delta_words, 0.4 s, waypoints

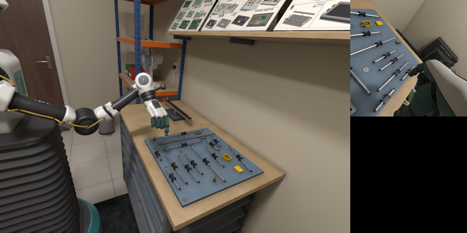R -41 376 657, 0 100 0, 70 0 -71, 56, tips 15 -2 125, 15 95 126, 6 44 74, -10 40 66, -22 39 59. Base. Camera 542, 4 42 91, 100 -9 0

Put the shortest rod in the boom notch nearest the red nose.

R down 20 tipaway 0 close 23t500516499i500482499m500500500r500500500l500500500 B500500500
